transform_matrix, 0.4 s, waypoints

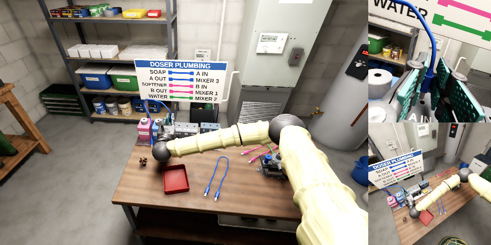R 882 -72 153, 97 -26 0, -26 -97 0, 15. Camera 135 -16 733, 76 -13 -63, -17 -98 0
matrix: 0.000 -0.262 0.965 0.882 -0.005 -0.965 -0.262 -0.072 1.000 -0.004 -0.001 0.153; gripper: 0.015

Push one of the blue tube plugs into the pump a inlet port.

matrix: 0.009 -0.262 0.965 0.880 -0.006 -0.965 -0.262 -0.075 1.000 -0.004 -0.010 0.146; gripper: 0.000
